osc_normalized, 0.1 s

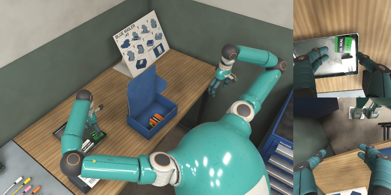R 276 -288 178, 1 0 -100, -2 100 0, 81, tips 0 -50 146, 12 48 147, -12 48 147. L 506 334 60, -1 0 -100, -99 -13 1, 70, tips 0 44 145, 12 -43 146, -12 -43 147. Base. Camera -254 541 1053, 57 -40 -72, -58 -81 0

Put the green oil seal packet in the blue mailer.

[0.000, 0.000, 0.000, 0.000, 0.000, 0.000, -0.28, 0.000, 0.000, 0.000, 0.000, 0.000, 0.000, 0.000, 0.000, 0.000, 0.000, -0.009, -0.020, 0.000, 0.000, 0.000, -0.01, 0.000, -0.025, 0.000, 0.000, 0.019, 0.000, 0.000, 0.013, 0.000, 0.000, 0.000, 0.000]
